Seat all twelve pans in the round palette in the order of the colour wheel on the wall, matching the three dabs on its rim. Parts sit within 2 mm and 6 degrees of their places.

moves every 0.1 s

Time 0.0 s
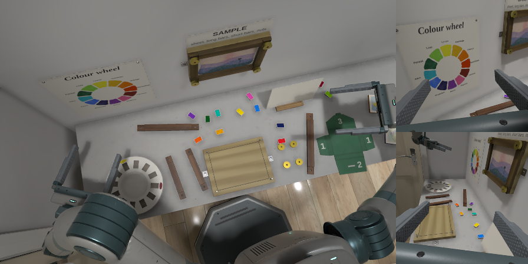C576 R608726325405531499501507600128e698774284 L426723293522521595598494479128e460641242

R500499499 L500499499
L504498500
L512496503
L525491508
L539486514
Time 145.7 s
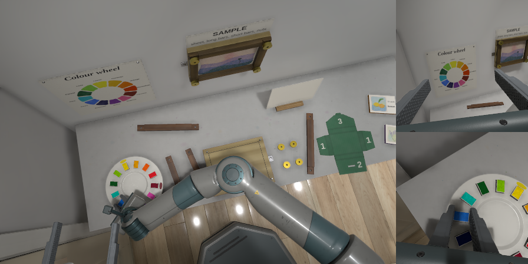C576 R427794257457586528554500584029e529711273 L437685243502521598600494499128e485603192

hold
hold
hold
hold
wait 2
R502499500500500500510
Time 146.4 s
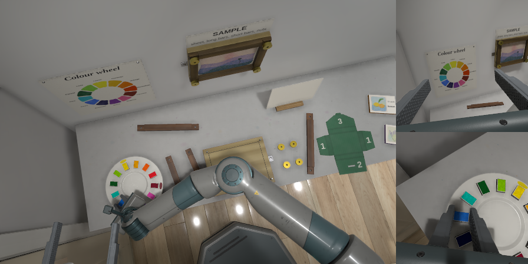C576 R427795257457586528554500584032e529711273 L437685243502521598600494499128e485603192

R502499500500500500507
hold
hold
R501494499
R501486499
R504472498e502481506
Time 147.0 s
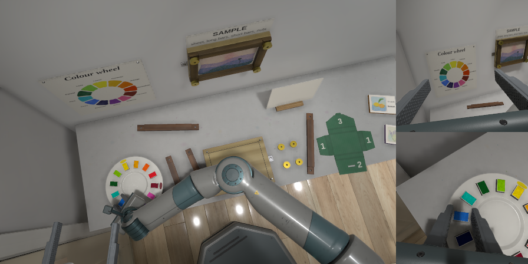C576 R427794257458586528554500584036e529711273 L437685243502521598600494499128e485603192

R508457496e503472509
R515446491500500500540e505463512
R524440485500500500540e511460516
R530442481500500500526e512461516 Le499502503
R533448480e511465513
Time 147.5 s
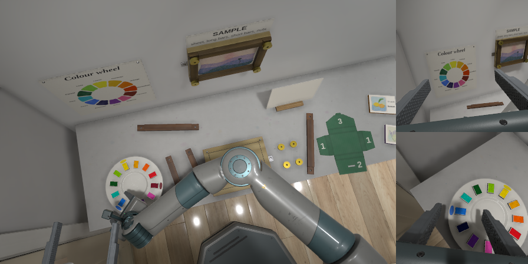C576 R433775253457586528554500584080e532697278 L437684243502521598600494499128e485603193

R530459482e512472512
R525468485
R517479490
R510488494
hold
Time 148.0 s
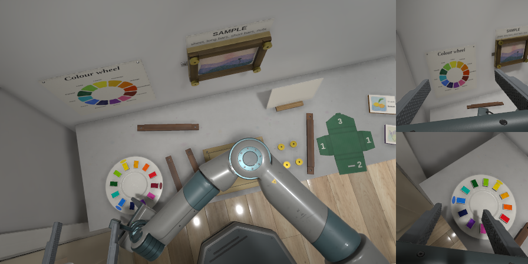C576 R441763248457586528554500584080e535689281 L437685243502521598600494499128e485603192

R503498498
hold
hold
hold
hold
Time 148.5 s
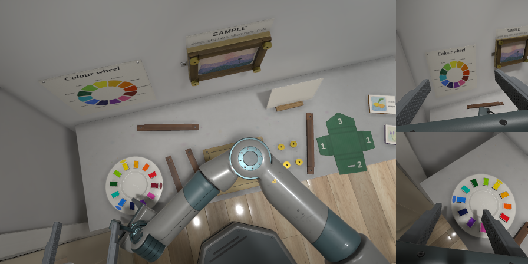C576 R442762247457586528554500584080e535688281 L437685243502521598600494499128e485603192

hold
hold
hold
hold
hold
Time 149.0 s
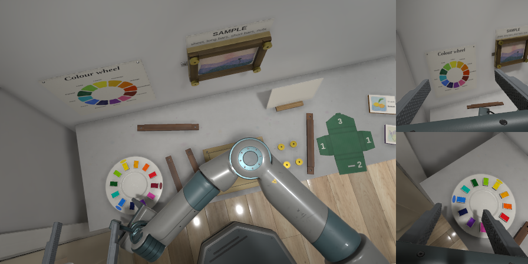C576 R442763247458586528554500584080e535688281 L437685243502521598600494499128e485603192

done
